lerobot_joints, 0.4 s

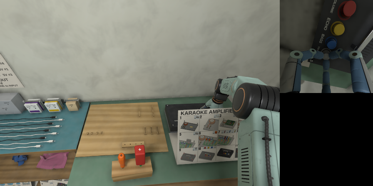R joints 21 55 64 2 55 -16, 590 -234 84, 0 -1 -100, 99 -11 1, 15, tips 0 -17 132, 14 7 132, -13 7 132. Torso joints 302. Base. Camera 52 210 762, 76 -1 -65, -2 -100 0
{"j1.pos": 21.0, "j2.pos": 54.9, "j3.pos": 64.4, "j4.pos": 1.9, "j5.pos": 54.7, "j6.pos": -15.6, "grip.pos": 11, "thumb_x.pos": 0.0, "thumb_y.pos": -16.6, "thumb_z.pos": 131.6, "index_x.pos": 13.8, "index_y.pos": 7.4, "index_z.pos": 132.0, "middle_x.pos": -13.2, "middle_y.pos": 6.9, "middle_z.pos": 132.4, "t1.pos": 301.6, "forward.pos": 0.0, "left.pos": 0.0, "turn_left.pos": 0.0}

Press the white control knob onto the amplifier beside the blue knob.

{"j1.pos": 20.9, "j2.pos": 55.1, "j3.pos": 64.2, "j4.pos": 2.1, "j5.pos": 55.0, "j6.pos": -15.7, "grip.pos": 9, "thumb_x.pos": 0.0, "thumb_y.pos": -18.0, "thumb_z.pos": 131.4, "index_x.pos": 13.8, "index_y.pos": 8.1, "index_z.pos": 131.8, "middle_x.pos": -13.3, "middle_y.pos": 7.5, "middle_z.pos": 132.2, "t1.pos": 300.8, "forward.pos": 0.0, "left.pos": 0.0, "turn_left.pos": 0.0}
